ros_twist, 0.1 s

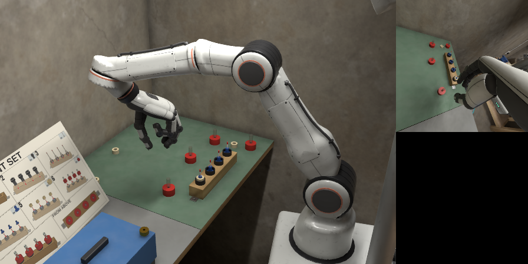R 572 -154 218, 0 0 -100, -80 -60 0, 31, tips 21 40 176, 33 93 178, 9 93 178, -14 57 94, -30 55 85. Base. Camera 115 1012 959, 24 -84 -49, -96 -27 -1

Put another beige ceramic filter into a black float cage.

twist: {linear: {x: 0.117, y: -0.010, z: 0.013}, angular: {x: 0.00, y: 0.01, z: 0.53}}
gripper: {position: 0.034}
thumb: {thumb_x: 0.000, thumb_y: 0.000, thumb_z: 0.000}
index: {index_x: 0.000, index_y: 0.000, index_z: 0.000}
middle: {middle_x: 0.000, middle_y: 0.000, middle_z: 0.000}
ring: {ring_x: 0.000, ring_y: 0.000, ring_z: 0.000}
little: {little_x: 0.000, little_y: 0.000, little_z: 0.000}
cmd_vel: {linear: {x: 0.000, y: 0.000}, angular: {z: 0.00}}
